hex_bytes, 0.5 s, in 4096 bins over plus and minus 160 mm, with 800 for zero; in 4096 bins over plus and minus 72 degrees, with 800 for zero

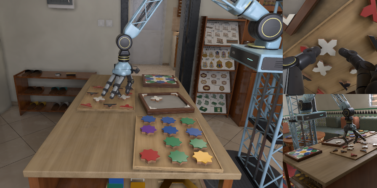R -85 414 1149, 0 100 0, -60 0 -80, 43, tips 0 -35 176, 30 124 157, 0 32 178, -30 125 157. Base. Camera 466, 1 34 94, 100 -4 0

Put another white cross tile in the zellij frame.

7FA7E2847800800800C7180084A8008008008008007B5802800800800800800800
